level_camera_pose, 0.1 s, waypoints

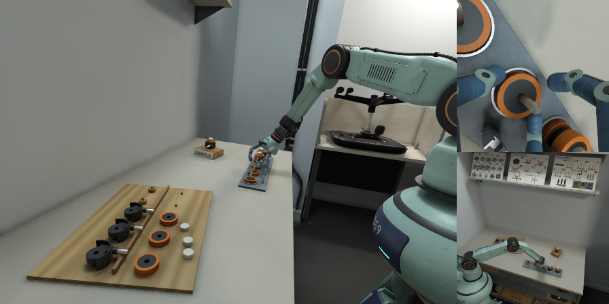R 162 352 1033, -52 85 13, -16 -24 96, 52, tips 0 -39 147, 22 13 143, -31 20 146. Base. Camera 391, 2 29 96, 100 -9 0
R540588508448585513484476596052t500500500i500500500m500500500 B500500500

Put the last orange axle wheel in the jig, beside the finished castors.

R540584508448585513484476596073t500495500i514508502m492502501
